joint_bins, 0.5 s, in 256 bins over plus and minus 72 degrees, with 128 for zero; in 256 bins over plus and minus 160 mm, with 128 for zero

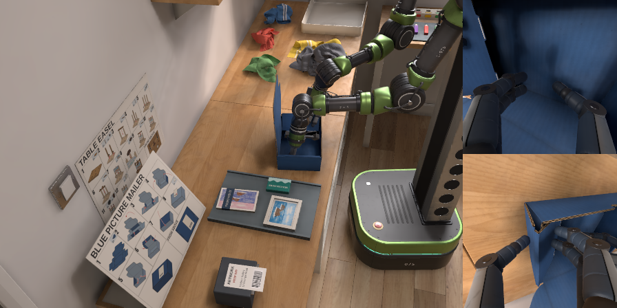R joints -35 5 87 -25 -93 -49, 479 18 57, 27 32 -91, -2 94 33, 35, tips 0 -24 144, 12 31 146, -12 25 147. L joints -5 11 75 -15 -78 -86, 559 148 32, 11 -44 -89, 13 89 -43, 40, tips 0 29 145, 12 -28 147, -12 -28 146. Torso joints 719. Base. Camera 619 1395 1221, 10 -71 -70, -99 -5 -10

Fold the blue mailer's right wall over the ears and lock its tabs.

124 126 128 119 133 130 39 128 128 128 128 128 128 128 128 128 128 128 128 128 128 128 123 128 128 128 128 128 128 128 128 128 128 128 128 128
